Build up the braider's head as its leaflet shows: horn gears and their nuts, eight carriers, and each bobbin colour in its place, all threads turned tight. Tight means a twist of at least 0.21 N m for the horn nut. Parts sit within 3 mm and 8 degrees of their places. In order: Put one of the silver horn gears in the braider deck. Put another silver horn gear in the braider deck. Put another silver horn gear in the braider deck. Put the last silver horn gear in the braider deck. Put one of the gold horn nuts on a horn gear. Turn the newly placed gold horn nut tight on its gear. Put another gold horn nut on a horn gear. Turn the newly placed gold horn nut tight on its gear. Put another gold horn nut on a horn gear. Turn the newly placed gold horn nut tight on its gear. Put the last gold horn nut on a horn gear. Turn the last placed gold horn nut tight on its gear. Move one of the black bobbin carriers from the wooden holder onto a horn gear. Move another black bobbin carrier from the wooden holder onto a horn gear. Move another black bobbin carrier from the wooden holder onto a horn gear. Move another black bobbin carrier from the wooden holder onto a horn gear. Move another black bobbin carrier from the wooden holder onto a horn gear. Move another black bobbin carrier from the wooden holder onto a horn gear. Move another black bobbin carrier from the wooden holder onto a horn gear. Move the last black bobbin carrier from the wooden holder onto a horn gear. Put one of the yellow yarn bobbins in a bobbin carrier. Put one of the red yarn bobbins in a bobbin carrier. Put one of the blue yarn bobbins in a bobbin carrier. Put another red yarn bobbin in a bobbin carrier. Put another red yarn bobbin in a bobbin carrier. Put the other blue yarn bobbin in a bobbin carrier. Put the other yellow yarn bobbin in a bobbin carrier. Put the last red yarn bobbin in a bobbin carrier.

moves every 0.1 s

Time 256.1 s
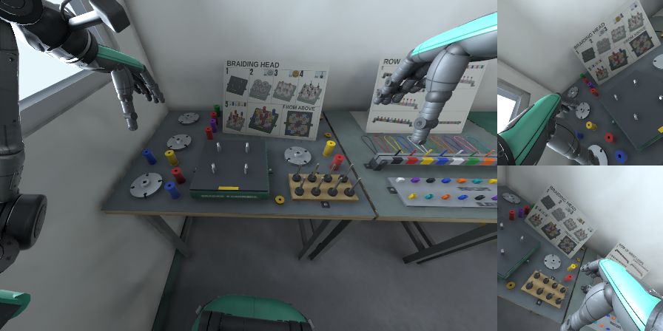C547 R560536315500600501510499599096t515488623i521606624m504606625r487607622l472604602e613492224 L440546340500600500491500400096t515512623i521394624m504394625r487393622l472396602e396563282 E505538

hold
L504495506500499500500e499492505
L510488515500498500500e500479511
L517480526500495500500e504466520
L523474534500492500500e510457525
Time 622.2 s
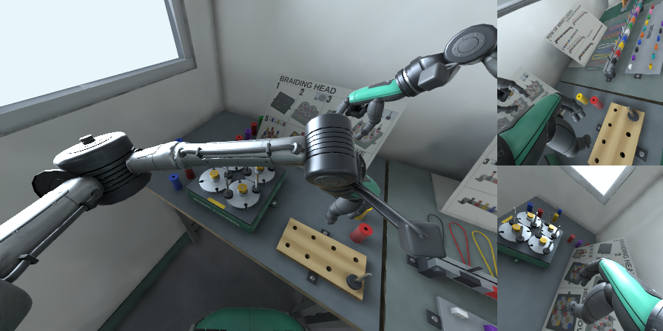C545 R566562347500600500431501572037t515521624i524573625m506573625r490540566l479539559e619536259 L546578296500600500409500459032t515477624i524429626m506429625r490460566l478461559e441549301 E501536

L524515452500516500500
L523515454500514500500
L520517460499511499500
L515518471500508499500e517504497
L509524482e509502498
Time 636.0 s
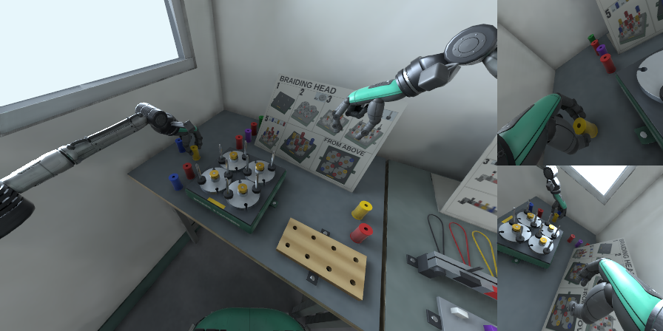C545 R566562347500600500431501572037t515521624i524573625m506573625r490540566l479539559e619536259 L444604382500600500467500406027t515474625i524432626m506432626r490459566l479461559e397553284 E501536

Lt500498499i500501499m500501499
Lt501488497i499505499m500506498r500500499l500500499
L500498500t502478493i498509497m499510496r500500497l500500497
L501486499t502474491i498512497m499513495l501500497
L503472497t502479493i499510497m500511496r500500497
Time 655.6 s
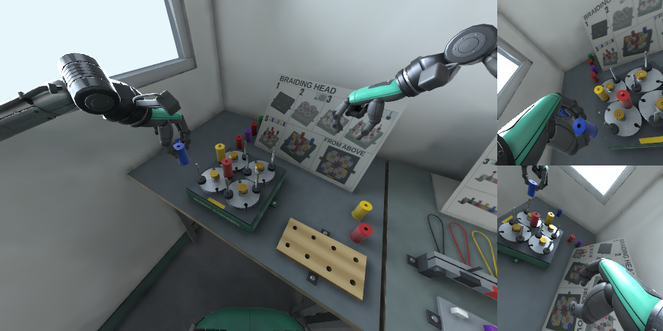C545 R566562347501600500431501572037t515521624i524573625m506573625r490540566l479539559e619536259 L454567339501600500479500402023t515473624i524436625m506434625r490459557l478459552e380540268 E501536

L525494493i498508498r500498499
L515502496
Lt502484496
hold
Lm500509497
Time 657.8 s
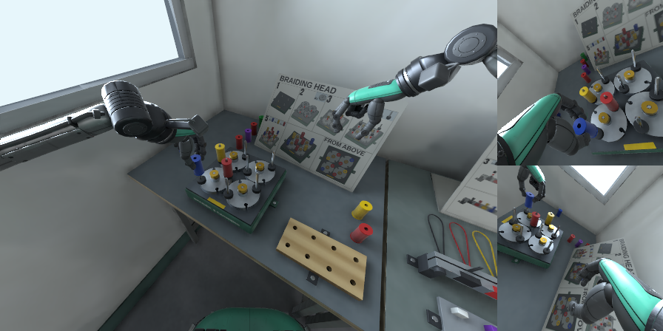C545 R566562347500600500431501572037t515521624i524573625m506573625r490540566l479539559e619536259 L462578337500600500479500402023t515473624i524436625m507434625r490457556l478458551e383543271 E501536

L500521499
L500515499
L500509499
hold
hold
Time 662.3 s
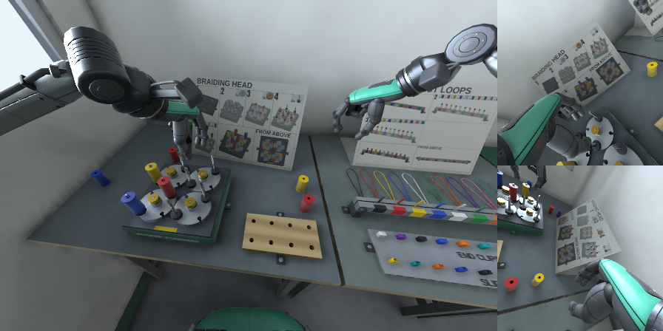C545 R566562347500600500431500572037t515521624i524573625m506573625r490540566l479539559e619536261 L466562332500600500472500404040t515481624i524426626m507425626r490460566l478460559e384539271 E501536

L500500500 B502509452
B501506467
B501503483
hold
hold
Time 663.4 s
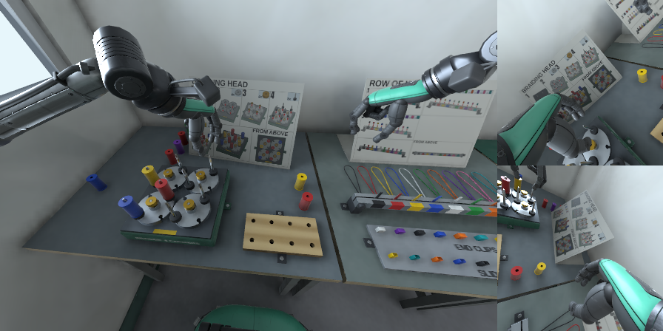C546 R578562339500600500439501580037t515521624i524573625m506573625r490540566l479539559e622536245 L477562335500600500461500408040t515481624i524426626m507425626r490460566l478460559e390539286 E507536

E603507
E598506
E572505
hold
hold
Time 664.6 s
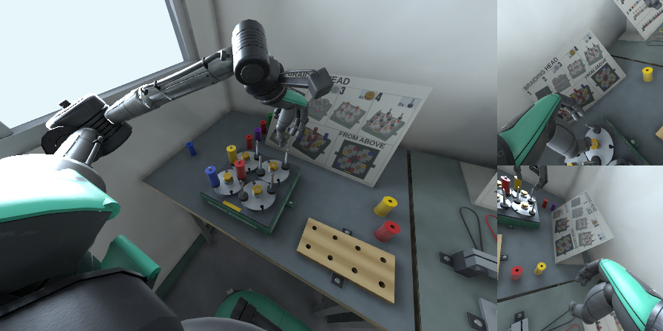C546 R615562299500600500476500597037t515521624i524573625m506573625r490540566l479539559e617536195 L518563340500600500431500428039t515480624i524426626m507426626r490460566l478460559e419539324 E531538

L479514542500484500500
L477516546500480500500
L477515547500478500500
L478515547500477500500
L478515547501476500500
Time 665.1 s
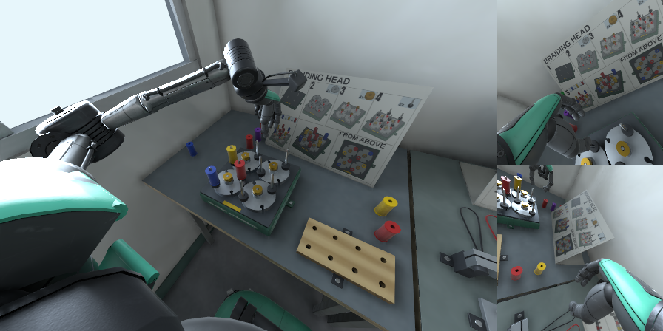C546 R615562299500600500476500597037t515521624i524573625m506573625r490540566l479539559e617536195 L508570362500600499458500409039t515480624i524426626m507426626r490460566l478460559e415541322 E531538

L478516546501475501500e504503502
L478516546501475501500e508502504
L479517546501476500500e511503505
L479522544501478500500e512506505
L481527540501480500500e512508504
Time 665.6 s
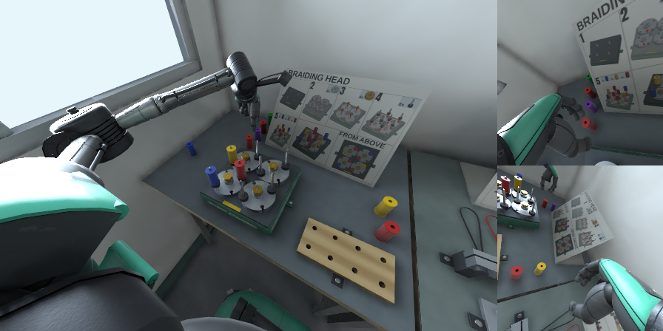C546 R615562299500600500476500597037t515521624i524573625m506573625r490540566l479539559e617536195 L497579385500600499498500400039t515480624i524426626m507426626r490460566l478460559e419543324 E531538

L484532533501483500500e512509504
L490530521501488500500
L495526511501492500500
L500515504
hold
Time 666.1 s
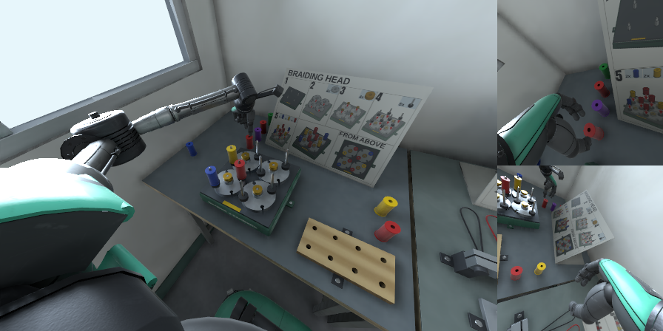C546 R615562299500600500476501597037t515521624i524573625m506573625r490540566l479539559e617536195 L492593395500600500518500402039t515480624i524426626m507426626r490460566l478460559e423547325 E531538

L500500499
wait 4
L501499500
hold
L501499500
hold
hold
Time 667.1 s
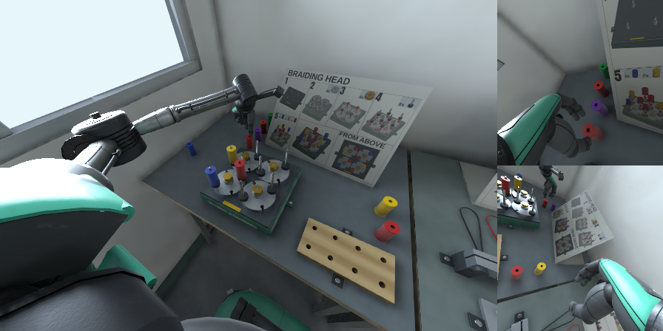C546 R615562299500600500476501597037t515521624i524573625m506573625r490540566l479539559e617536195 L492593395500600500518500402039t515480624i524426626m507426626r490460566l478460559e423547325 E531538

L499504499
L497510499
L497515499499500501500
L499516500
L500517500500500500500
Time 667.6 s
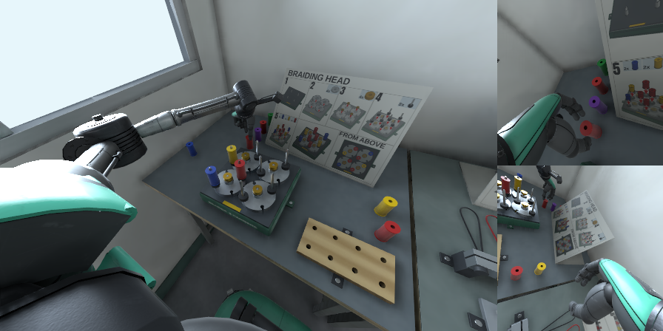C546 R615562299500600500476501597037t515521624i524573625m506573625r490540566l479539559e617536195 L492598395500600500517500402039t515480624i524426626m507426626r490460566l478460559e424549324 E531538

L500517499
L500512499
L500507499
L500503500
hold
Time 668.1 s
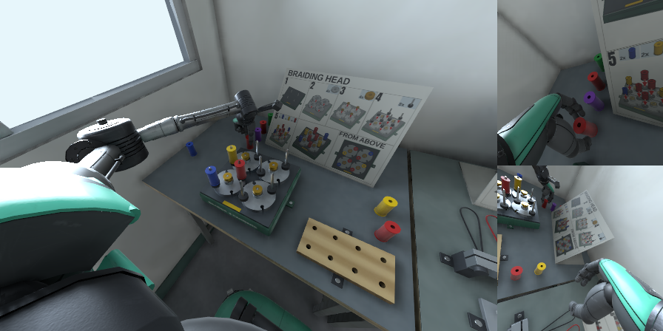C546 R615562299500600500476501597037t515521624i524573625m506573625r490540566l479539559e617536195 L492603395500600500518500402039t515480624i524426626m507426626r490460566l478460559e424550324 E531538

hold
hold
Lt500494500i500507500m500506500
Lt500490500
Lt500495500i500507500m500506500
Lt500496500i500506500m500506500
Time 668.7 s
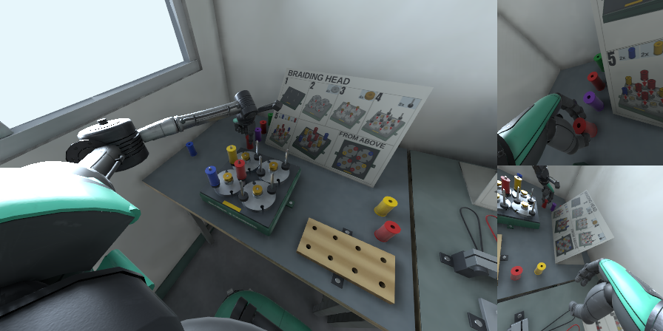C546 R615562299500600500476501597037t515521624i524573625m506573625r490540566l479539559e617536195 L492603395500600500518500402026t515473625i524433626m507431626r490460566l478460559e424550324 E531538

Lt501496499i499504499m500504499
Lt502484495i499508497m499507496r500500498l501500498
Lt503474491i498511496m499511495r500500497
Lt502480494i499508498m499508497l501500497
L500492499500501500500t501485496i499507498m500507498r500500497
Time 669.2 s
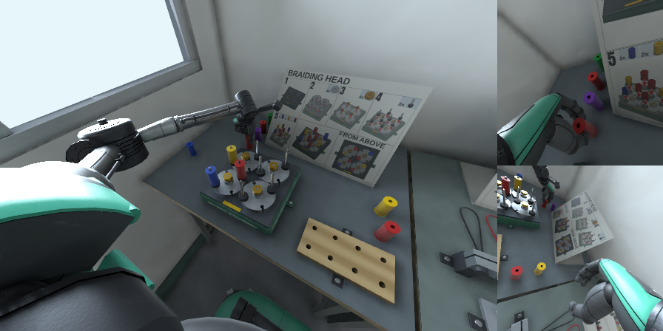C546 R615562299500600500476501597037t515521624i524573625m506573625r490540566l479539559e617536195 L492603395500600500518500402022t515471624i524435625m506433625r490460564l479460557e424550324 E531538

L500480498500502500500r500500497l500500498
L501466493500506500500t500486496l500500498
L503456485500511500500r500500497l500500498
L506452475500515500500e483482496
L507454467499517500500t501485496m500508497r500499497l500499498e482482494
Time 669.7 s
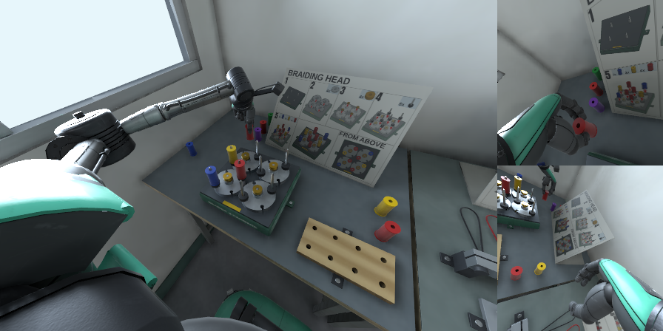C546 R615562299500600499476501597037t515521624i524573625m506573625r490540566l479539559e617535195 L493585387500600501501501400023t515472624i524435625m506433625r490460559l479460554e419545323 E531538

L509458462499518500500t502483495i498508498m500509497l500499498
L510461459499519500500t502481494i498509497m500510496
L510466456499518500500r499499498l500499498
L510469456499516500500
L509477461499512500500
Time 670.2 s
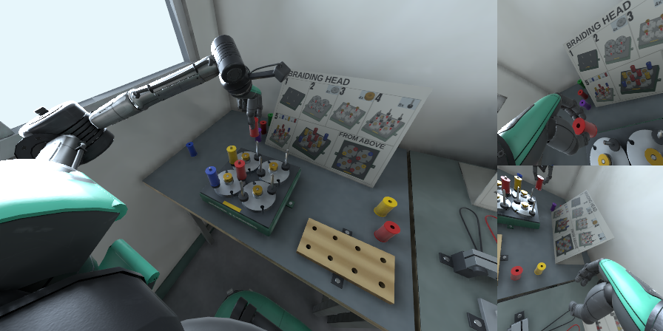C546 R615562299500600499476501597037t515521624i524573625m506573625r490540566l479539559e617536195 L498567367500600500472500404023t515472624i524435625m507433625r490459556l478459551e411540320 E531538

L507489470499509500500t502480493r500498499
L504498481499505500500i499510497m499510496
L502502491t501482495i499509498m499509497
Lt501486496i499507498m500507497
Lm500508497
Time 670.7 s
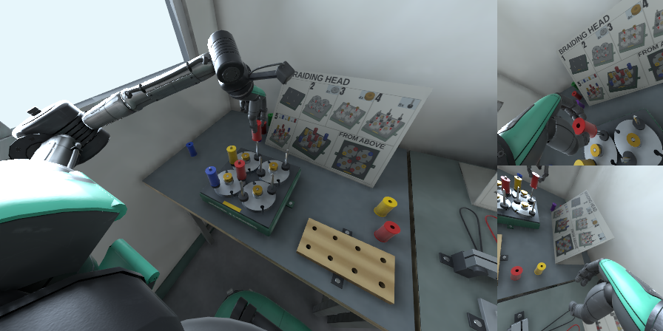C546 R615562299500600500476501597037t515521624i524573625m506573625r490540566l479539559e617536195 L499566360500600500466500406023t515472624i524435625m506433625r490457556l478458551e410539319 E531538

Lt501486496m500507497
Li499506499
L500501499
L499503499
L499505499
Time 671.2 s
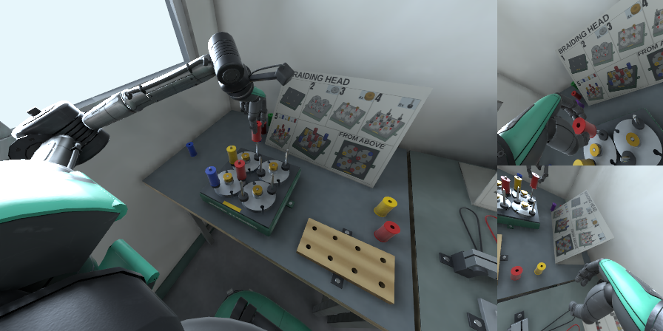C546 R615562299500600500476501597037t515521624i524573625m506573625r490540566l479539559e617536195 L499567360500600500466500406023t515472624i524435626m506432625r490457556l478458551e410539319 E531538

L499505500
L499506500
L500506500
L500506499
L500505499
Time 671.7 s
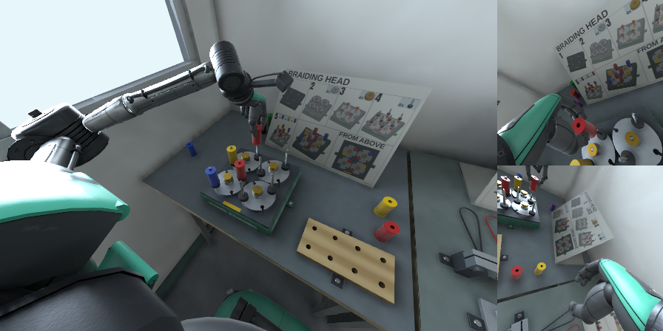C546 R615562299500600500476501597037t515521624i524573625m506573625r490540566l479539559e617536195 L499570360500600500466500406023t515472624i524435626m506432625r490457556l478458551e409540319 E531538

Lt501487497i498507498
hold
Lm500507498
hold
hold
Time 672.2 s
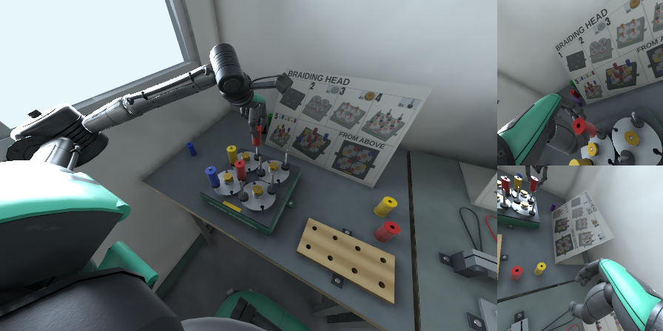C546 R615562299500600500476501597037t515521624i524573625m506573625r490540566l479539559e617536195 L499571360500600500466500406023t515472624i523435626m506433625r490457556l478458551e409540318 E531538

L500508500
L500517500
L500523500
L500522500
L500522500
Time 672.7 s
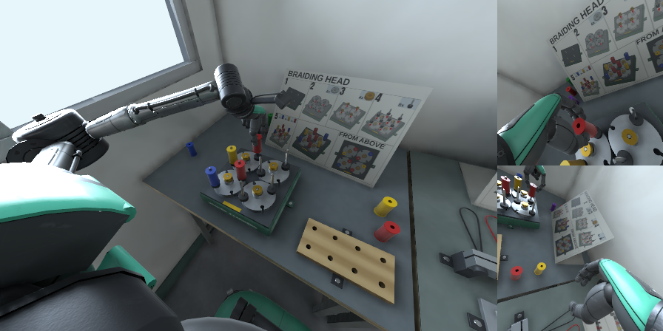C546 R615562299500600500476501597037t515521624i524573625m506573625r490540566l479539559e617536195 L499580360500600500466499406023t515472624i523435626m506433625r490457556l478458551e408542318 E531538

L500520500
L500515500
L499508500
hold
L500501500t500488497i499506498
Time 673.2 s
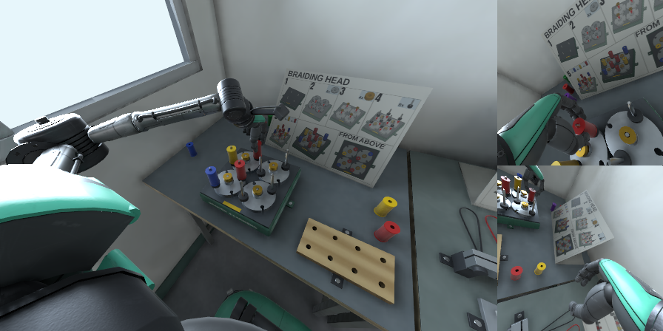C546 R615562299500600500476501597037t515521624i524573625m506573625r490540566l479539559e617536195 L499585360500600500466500406023t515472624i523435626m506433625r490457556l478458551e408543317 E531538

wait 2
Lt501487496
Lt501493498i500503499m500503499
Lt501500500i500500501m500501500
Lt500501500i500499500m500499500
Lt500502500i500498500m500498500
Lt500502500i500498499m500497500
Lt500502500i500497500m500497500
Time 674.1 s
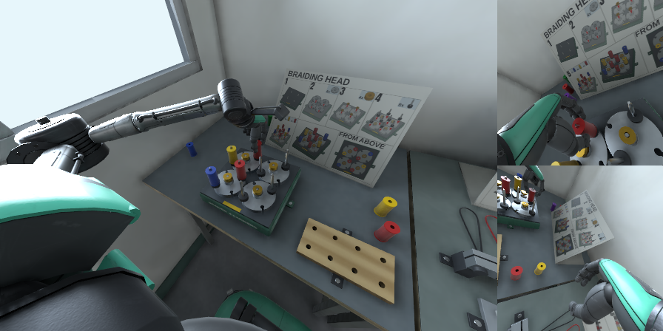C546 R615562299500600500476501597037t515521624i524573625m506573625r490540566l479539559e617536195 L499585360500600500466500406028t514475624i524433625m506430625r490457556l478458551e408543317 E531538

Lt500505500i500494500m500496500r500502504l500501503
Lr500501504
Lt501503500r500502507l501502506
Lr500500504l500501503
L500493500r500500504
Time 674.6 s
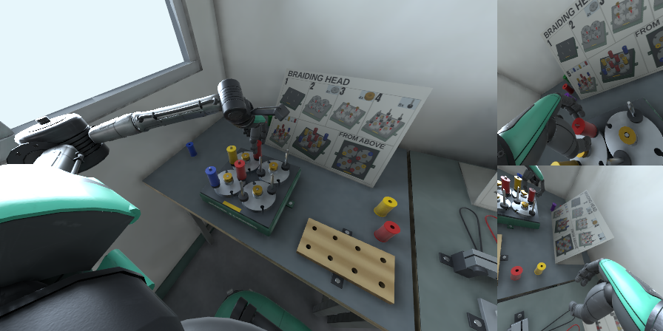C546 R615562299500600500476501597037t515521624i524573625m506573625r490540566l479539559e617536195 L499585360500600500466500406037t515479624i524427625m506427625r490459561l479460555e408543317 E531538

L500482500r500500502l500500502e501492502
L501474507500499500500r500500502
L502475521500497500500
L505483536500496500500r500501501l501500502
L506493548500494500500r500501501
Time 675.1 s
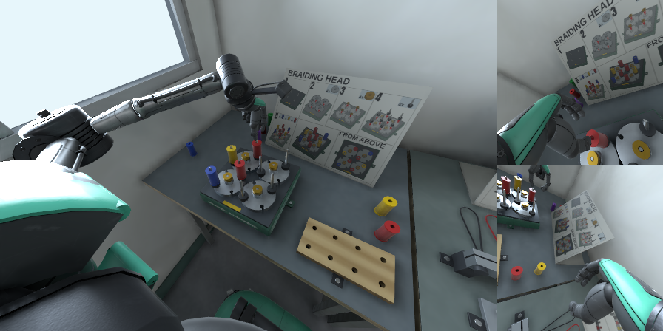C546 R615562299500600500476500597037t515521624i524573625m506573625r490540566l479539559e617536195 L500575368500600499469499405038t515479624i524427625m506426625r490459565l478461558e412541320 E531538

L507501554501492500500
L507505556501491500500r500500501
L507507556501491500500
L506508556501491500500e535501513
L506510556502491500500e538499512
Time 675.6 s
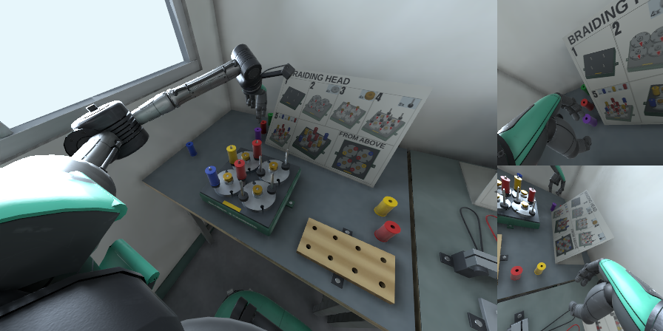C546 R615562299500600500476501597037t515521624i524573625m506573625r490540566l479539559e617536195 L504577395500600498483498401038t515479624i524427625m506426625r490460566l479461559e428543327 E531538

L507511556502491500500
L507516552502491500500
L506523548502492500500
L504528537502494500500
L502528523502496500500
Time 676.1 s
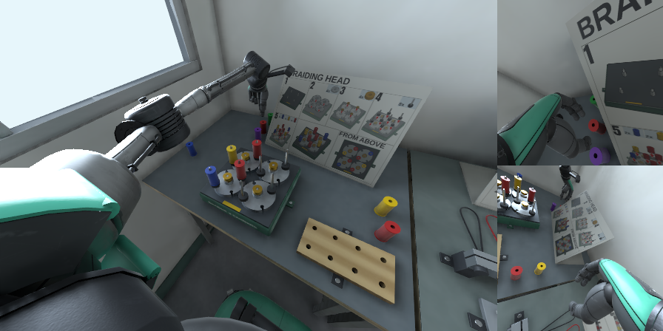C546 R615562299500600500476501597037t515521624i524573625m506573625r490540566l479539559e617536195 L507587419500600498496498400038t515479624i524427625m506426625r490459566l479461559e450544330 E531538

L500521510
L499511503
hold
hold
hold
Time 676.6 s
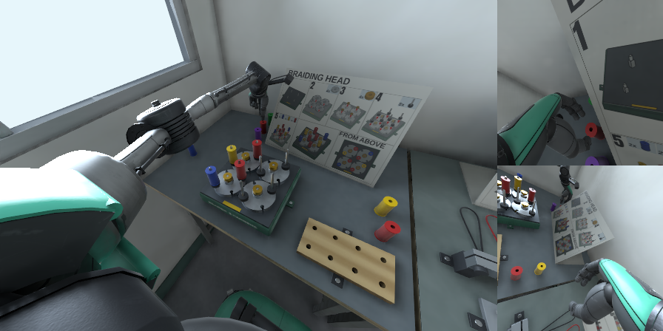C546 R615562299500600500476501597037t515521624i524573625m506573625r490540566l479539559e617536195 L507593422500600500498500400038t515479624i524427625m506426625r490459566l479461559e454545330 E531538

L502505499
L503510498
L502515498
L500516500
L500518500
